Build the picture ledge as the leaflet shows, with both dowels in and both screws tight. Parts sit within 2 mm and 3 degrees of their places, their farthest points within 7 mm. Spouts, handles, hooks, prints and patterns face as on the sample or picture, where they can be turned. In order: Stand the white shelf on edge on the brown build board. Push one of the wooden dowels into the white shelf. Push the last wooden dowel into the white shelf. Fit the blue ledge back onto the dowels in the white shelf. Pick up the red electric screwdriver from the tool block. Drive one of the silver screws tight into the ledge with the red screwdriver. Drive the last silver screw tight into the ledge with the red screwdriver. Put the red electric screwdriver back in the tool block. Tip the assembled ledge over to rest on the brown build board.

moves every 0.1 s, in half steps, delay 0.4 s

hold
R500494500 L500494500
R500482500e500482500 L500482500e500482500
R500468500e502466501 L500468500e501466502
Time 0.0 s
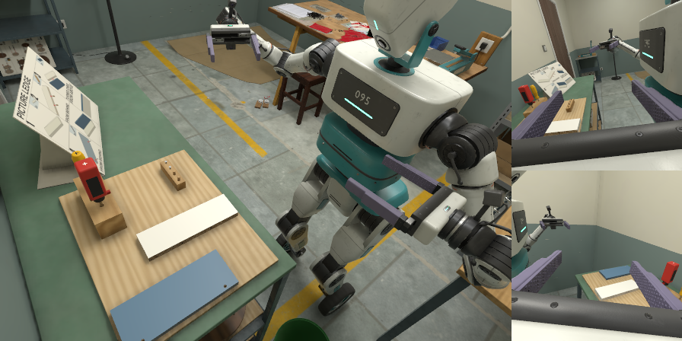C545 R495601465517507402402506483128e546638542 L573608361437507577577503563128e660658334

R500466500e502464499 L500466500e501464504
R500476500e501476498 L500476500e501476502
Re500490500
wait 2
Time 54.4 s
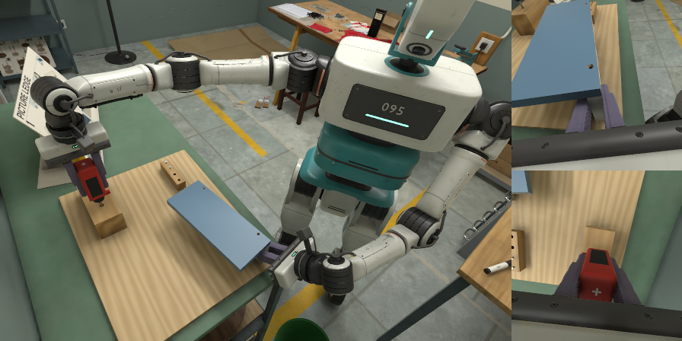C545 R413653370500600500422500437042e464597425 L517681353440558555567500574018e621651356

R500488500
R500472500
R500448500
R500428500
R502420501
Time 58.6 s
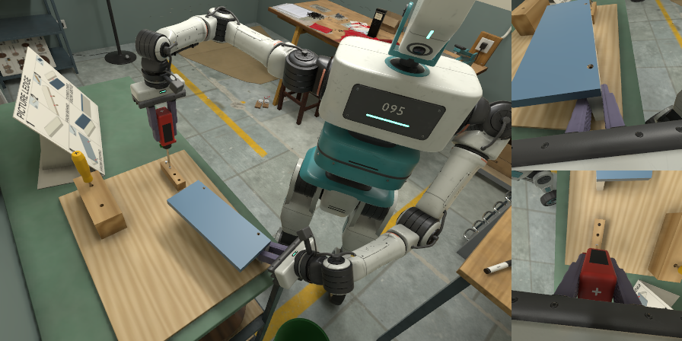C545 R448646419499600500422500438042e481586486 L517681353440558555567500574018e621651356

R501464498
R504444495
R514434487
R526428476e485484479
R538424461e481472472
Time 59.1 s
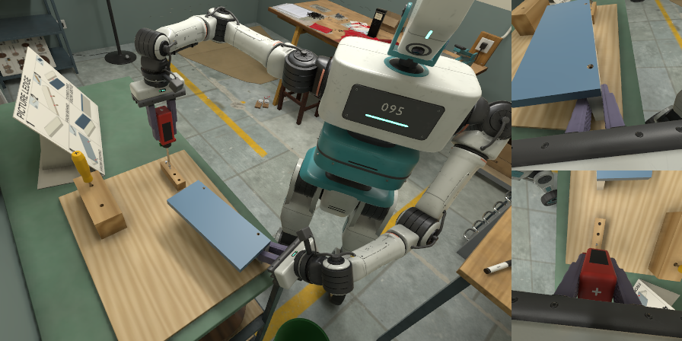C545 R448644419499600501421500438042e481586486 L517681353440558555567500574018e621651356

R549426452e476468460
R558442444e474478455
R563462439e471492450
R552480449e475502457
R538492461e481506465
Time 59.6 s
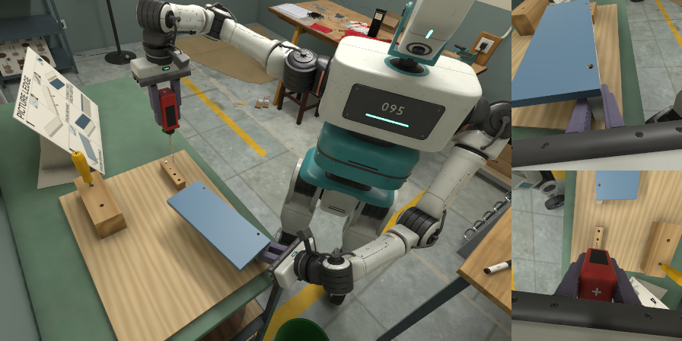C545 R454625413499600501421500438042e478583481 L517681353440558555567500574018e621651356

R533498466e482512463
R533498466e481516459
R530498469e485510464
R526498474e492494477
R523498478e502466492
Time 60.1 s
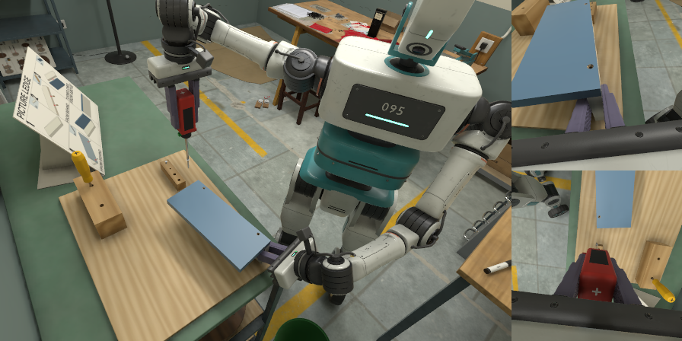C545 R468618400499600501421500438042e471581469 L517681353440558555567500574018e621651356

R523498478
R523496478
R523496478e514444496
R523498478
R532498468
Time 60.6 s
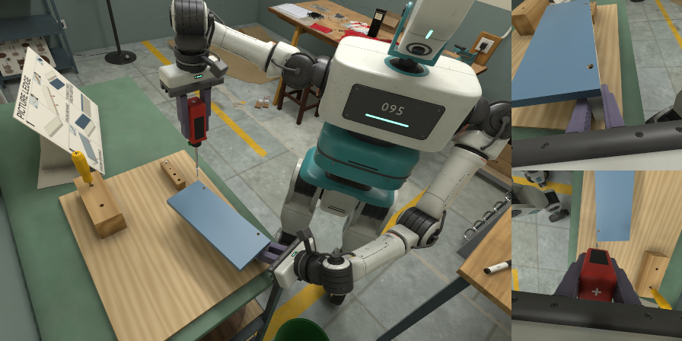C545 R476619392500600501421500438042e468580461 L517681353440558555567500574018e621651356

R553496447
R573498429
R579498423e528420419
R579498423498500499500e530436413
R579498423
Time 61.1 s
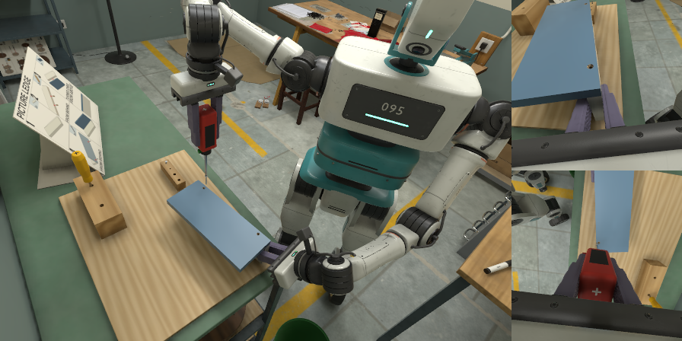C545 R484618385499600501421500438042e472564459 L517681353440558555567500574018e621651356

R578498425e535458410
R576498426e520486410
R564498437e509506419
R546498455e503514440
R527496472e499512466
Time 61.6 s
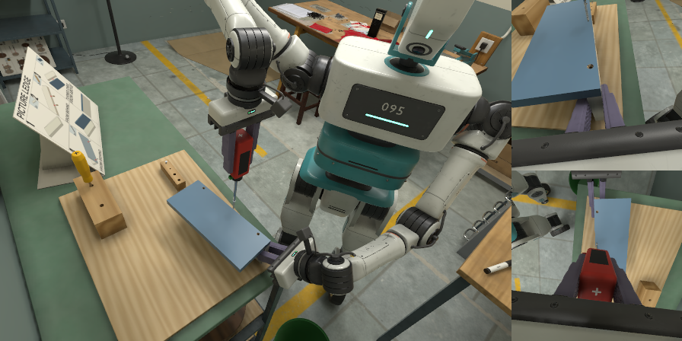C545 R505619364499600502422500438042e481542436 L517681353440558555567500574018e621651356

R510496488
hold
hold
hold
R501498498
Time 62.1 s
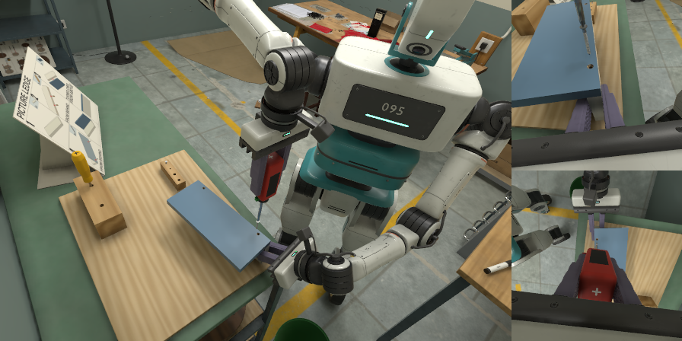C545 R519619352499600501422500438042e484542417 L517681353440558555567500574018e621651356

R503502497e494510492
R506506495e491516487
R506512495e493514488
R505518497e495510488
R502524499
R501528498
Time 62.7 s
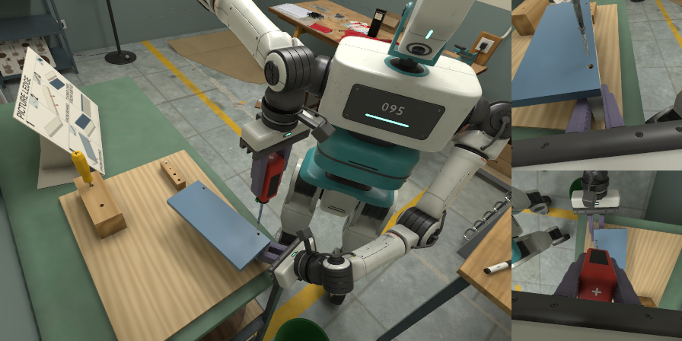C545 R519619351499600501421500438042e484543416 L517681353440558555567500574018e621651356

R500528500
R500524500
R499524502
R498530501
R498534501
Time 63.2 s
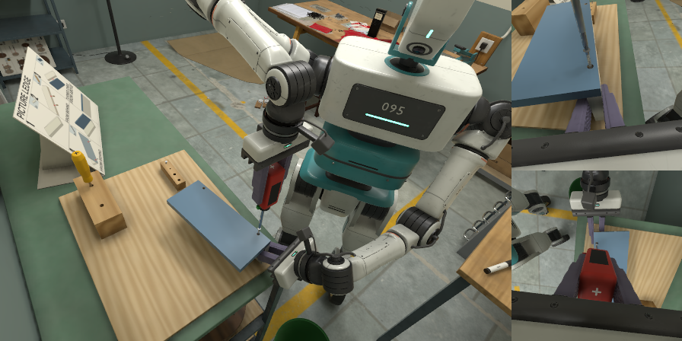C545 R520625351499600501421500438042e482546414 L517681353440558555567500574018e621651356

R497536503
hold
R495536503
R497538503
hold
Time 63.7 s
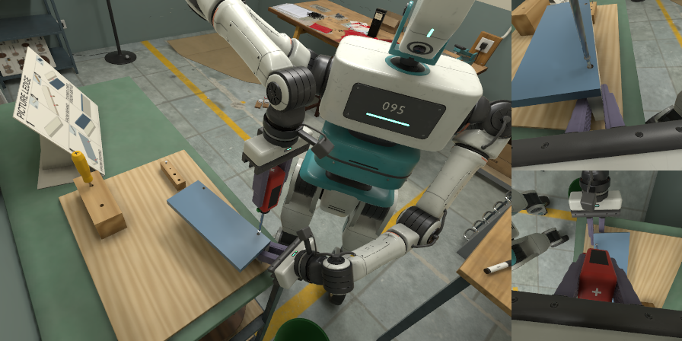C545 R520626350499600500422499438042e482546413 L517681353439558554567500574018e621650356

hold
R494538505
hold
hold
hold
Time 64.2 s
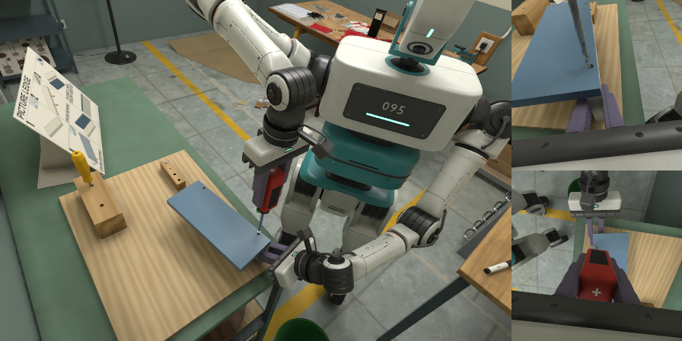C545 R520627350499600500422499438042e482546413 L517681353439558554567500574018e621651356

hold
hold
hold
hold
hold
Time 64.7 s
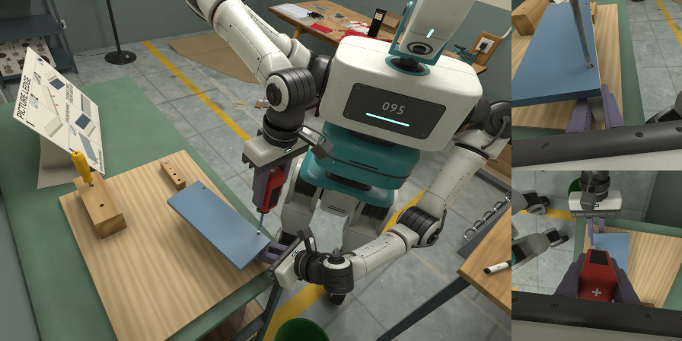C545 R520627350499600500422500438042e482546413 L517681353439558554567500574018e621651356

R496534501
hold
hold
hold
R495532503
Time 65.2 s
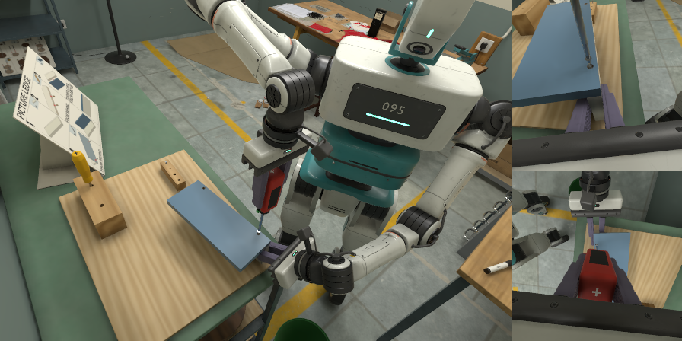C545 R520627350499600500422500438042e482546413 L517681353439558554567500574018e621651356

R495534503
hold
hold
hold
R496534501
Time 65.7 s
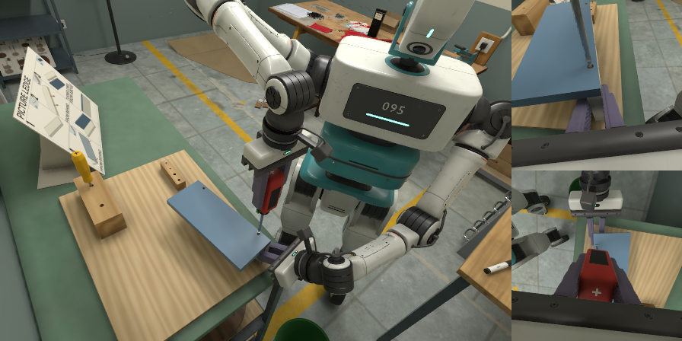C545 R520628350500600501422500437042e482547413 L517681353439558554567500574018e621651356

hold
hold
R495534503
hold
hold
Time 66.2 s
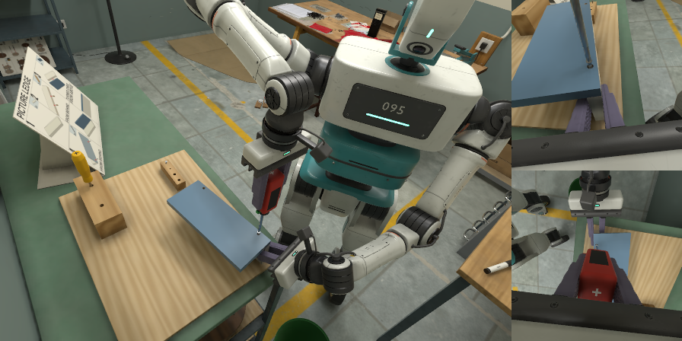C545 R520628350500600501422500437042e482547413 L517681353439558554567500574018e621651356

hold
R496532501
R496532501
R495532503
R495532503
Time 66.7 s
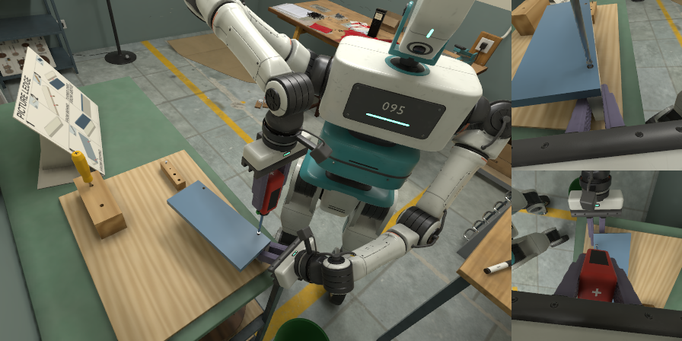C545 R520629350500600500422500437042e482547412 L517681353439558554567500574018e621651356

R495532503
R496532501
R496532501
R495532503
R495532503
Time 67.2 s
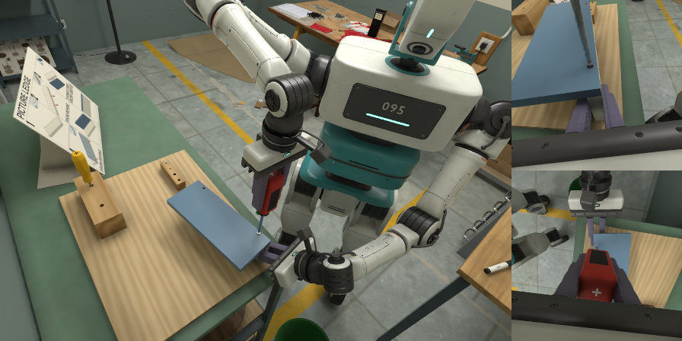C545 R520629350500600500422500437042e482547412 L517681353439558554567500574018e621651356

R495534503
hold
hold
hold
hold
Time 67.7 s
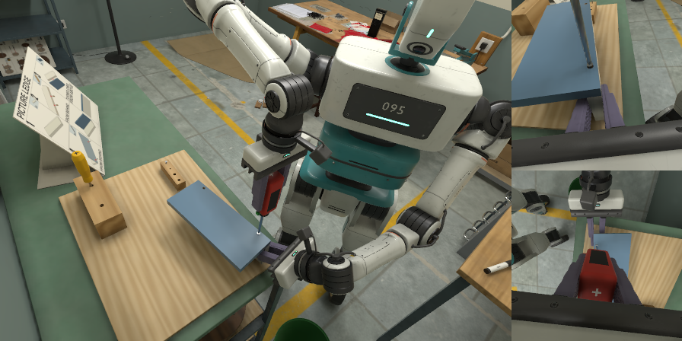C545 R520630350500600500422500437042e482547412 L517681353439558554567500574018e621651356

R496532501
R496532501
R495532503
R495532503
hold
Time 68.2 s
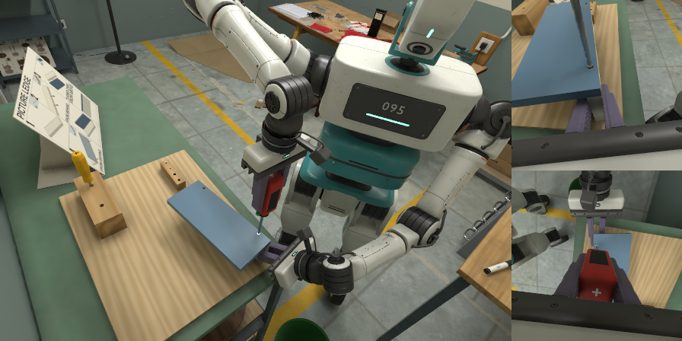C545 R520630350500600500422500437042e482547412 L517681353439558554567500574018e621651356

hold
hold
hold
hold
hold
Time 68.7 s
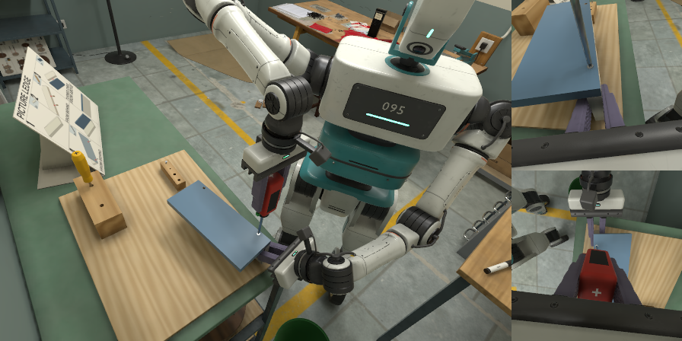C545 R520631350500600500423500437042e481547412 L517681353440558554567500574018e621650356

R495532503
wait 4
Re509492496
Re520480497
R495528503e521476498
R495516503e518478501
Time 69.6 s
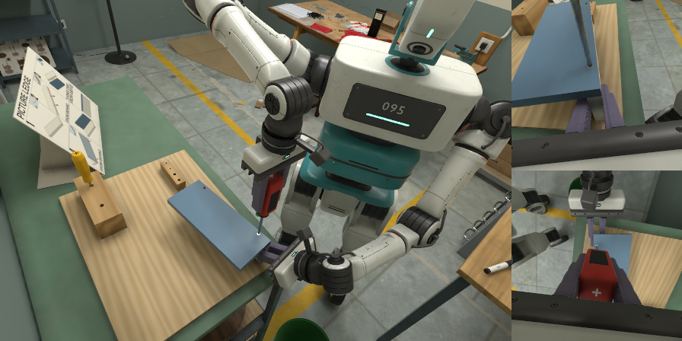C545 R520631350500600500423500436042e481547412 L517681353440558555567500574018e621650356

R493500504
R483478510
R465462519
R440466533
R421482542
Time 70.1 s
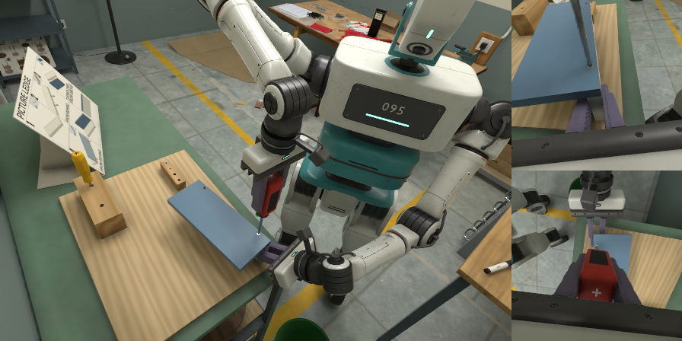C545 R520631350500600500423500437042e486542413 L517681353440558555567500574018e621650356

R408496550
R403500553
R403500555
R405500560e466564575
R411500568e467578576
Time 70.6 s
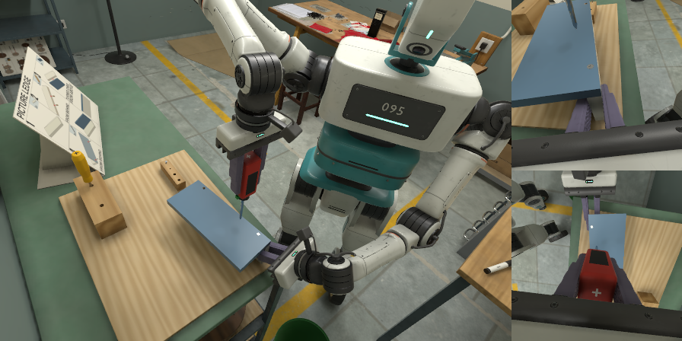C545 R505625358500600500421500438042e481544425 L517681353440558555567500574018e621651356

R419500577
R424498582
R434500577
R458500550
R480500525
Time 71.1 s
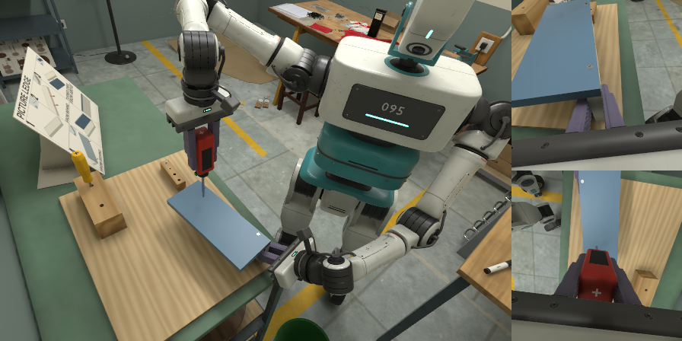C545 R480625375500600500421500438042e470561447 L517681353440558555567500574018e621651356

R490498512
R497496503501494502500e506470508
R494496505501494502500e519424526
R486496521500502500500e533414545
R482500526499506498500e529444542
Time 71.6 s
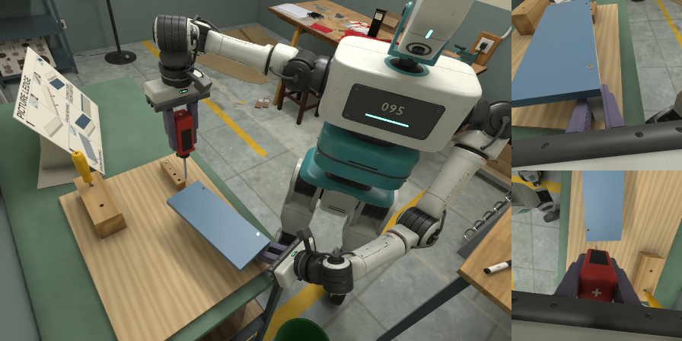C545 R468625388499600501421500438042e466586458 L517681353440558554567500575018e621651356

R484500520e517474526
R489500516e511486518
R490498514e511486514
R490498514e511486514
R490498514500502500500e511486514
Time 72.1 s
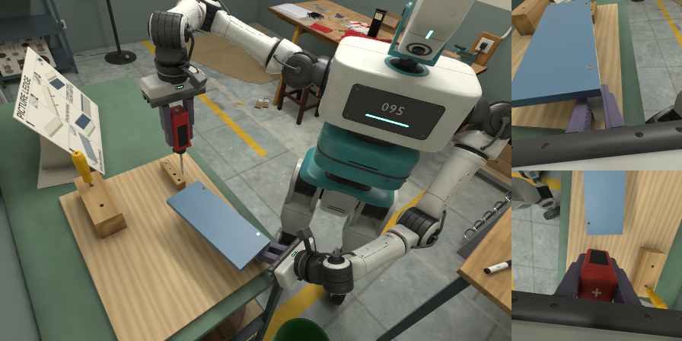C545 R465625392499600501422500438042e471572465 L517681353439558554567500574018e621651356

R474500532e521482527
R452506563e535478546
R442516583e544478557
R445530588
R453544584
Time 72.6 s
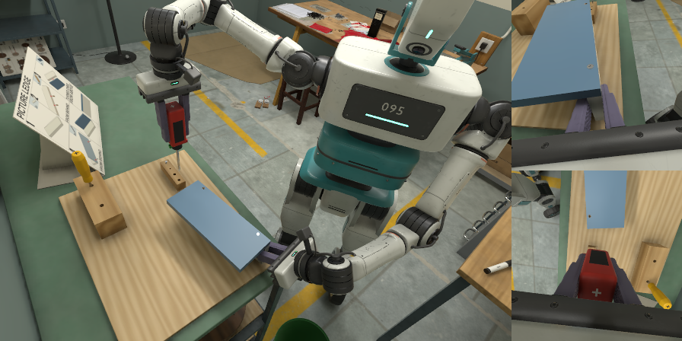C545 R461625396499600501421500438042e474568469 L517681353440558554567500574018e621651356

R458550579
R465544563
R476534539
R488520519
hold
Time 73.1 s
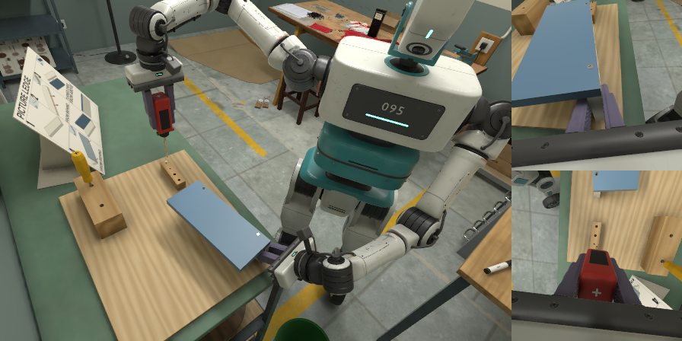C545 R447634418500600500421500438042e485563482 L517681353439558554567500574018e621651356

hold
hold
hold
R501500498
R501504498
R503508497
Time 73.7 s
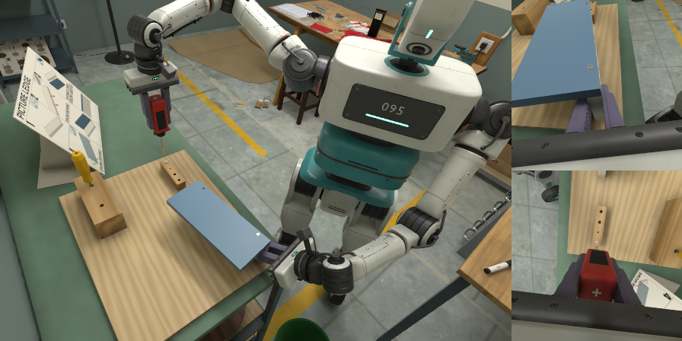C545 R443641426499600501421500438042e488563485 L517681353439558554567500574018e621651356

R505512497498500499500
R505514497
R503514497
R502514499
R502514501
R500510500
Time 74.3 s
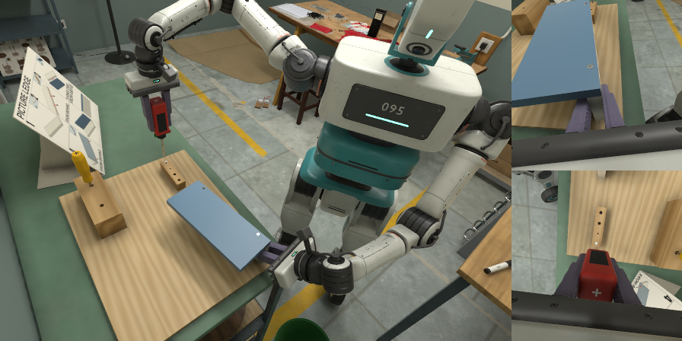C545 R443643425499600500421500438042e488564485 L517681353439558554567500574018e621651356

R501512498501498498500
R500508500
hold
hold
hold
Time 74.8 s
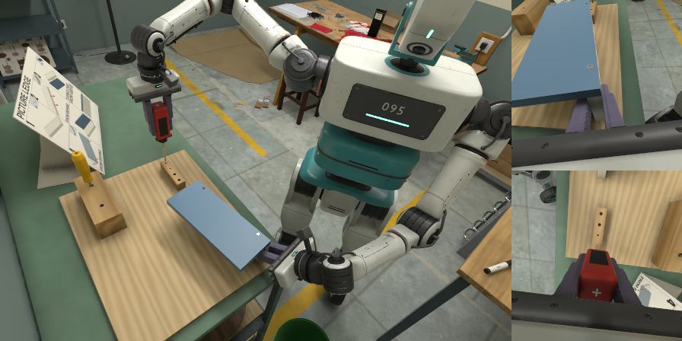C545 R444646425499600500421499439042e487564485 L517681353439558554567500575018e621651356

hold
R500498500
R500486500
R501462498
R506440495
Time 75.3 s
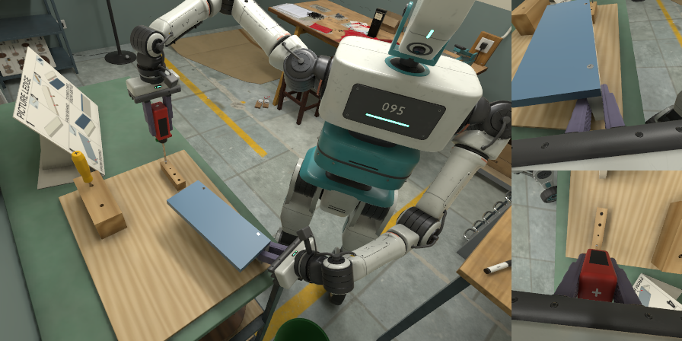C545 R444646425500600500422500438042e487564485 L517681353439558554567500575018e621651356

R515430484
R525426472
R539424459
R551428448
R560446436
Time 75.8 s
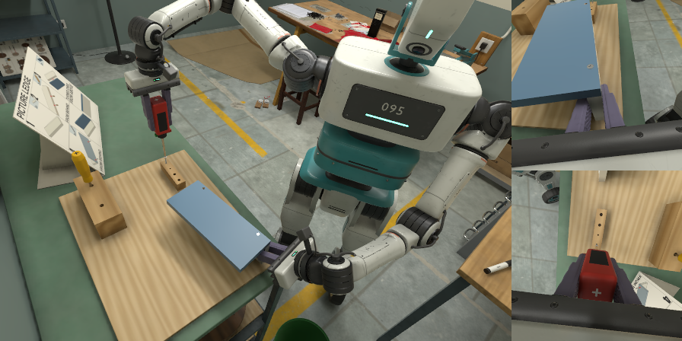C545 R444639425500600500422500438042e488563485 L517681353439558554567500575018e621651356

R565468427
R569486422
R573496421
R573500421498500499500
R568500424
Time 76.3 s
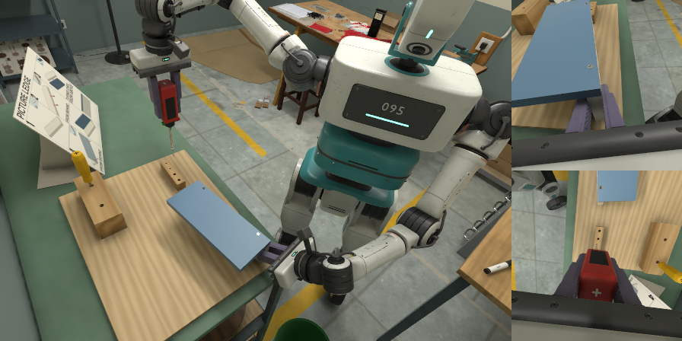C545 R456621412500600501422500438042e486560481 L517681353439558554567500575018e621651356

R553500440
R536500461
R516498480
hold
hold
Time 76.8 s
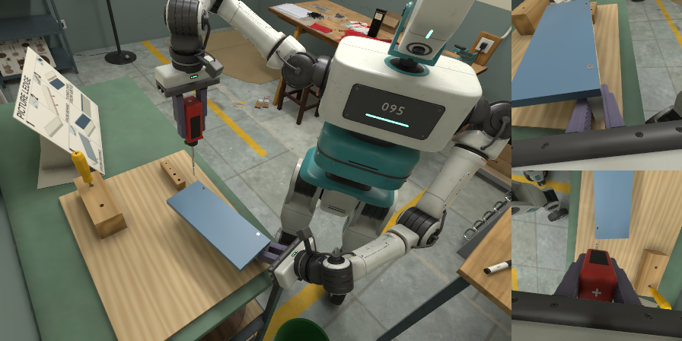C545 R475619392499600501422500438042e477559466 L517681353439558554567500575018e621651356

hold
R502500499
R505502497
R505506497
R506512495
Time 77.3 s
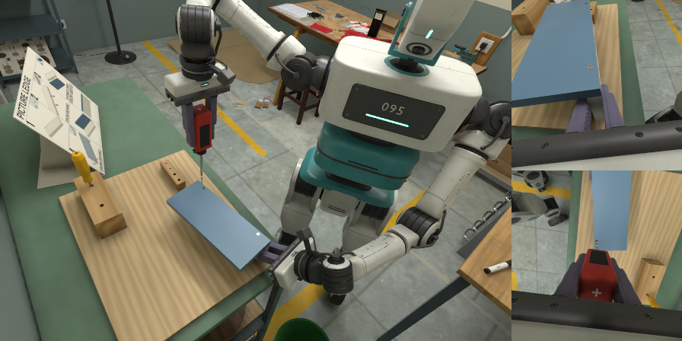C545 R479619386500600500422500438042e477556461 L517681353439558554567500574018e621651356

R503520497
R501524498
R500526500
R502526501
R500524500
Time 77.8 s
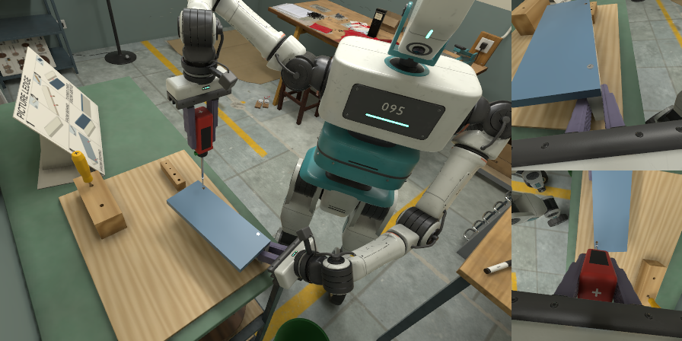C545 R480621386500600500422500438042e476556461 L517681353439558554567500574018e621651356

R500524500500500500500
R499530502
R498534501
R499536502
hold
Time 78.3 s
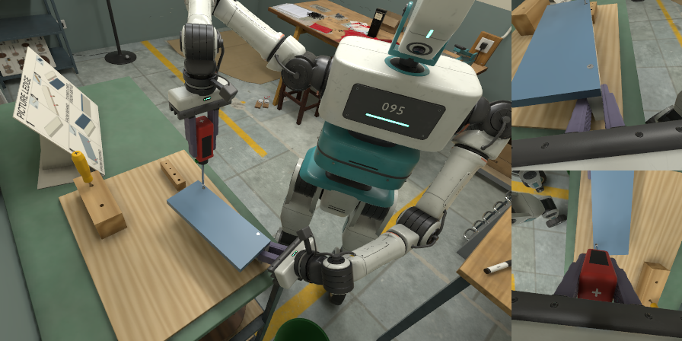C545 R481627385500600500422499438042e475558460 L517681353439558554567500575018e621651356

R499536504
R498536501
R498536501
R498536501
R498536501
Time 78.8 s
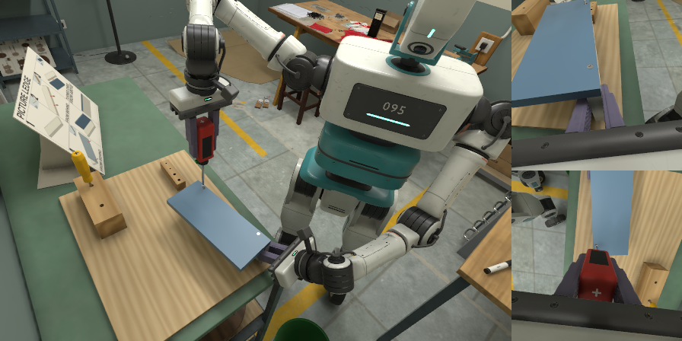C545 R481627385499600499422499438042e475559460 L517681353439558554567500575018e621651356

hold
hold
hold
hold
hold
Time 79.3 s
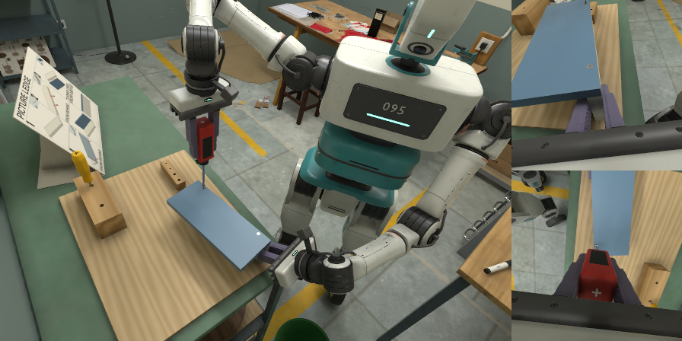C545 R481628385499600500422499438042e475559460 L517681353439558554566500575018e621651356

hold
hold
hold
R498532499
hold
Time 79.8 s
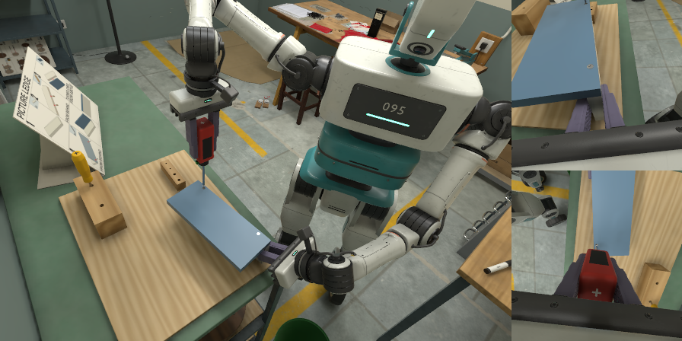C545 R481628385500600500422499437042e475559460 L517681353439558554566500575018e621651356

hold
hold
R498530501
R498530501
hold
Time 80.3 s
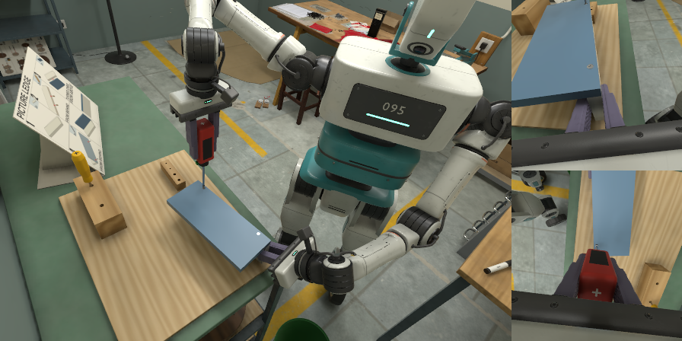C545 R481628385499600500422500437042e474559460 L517681353439558554566500575018e621651356

R498530499
R498530499
R498532501
hold
hold
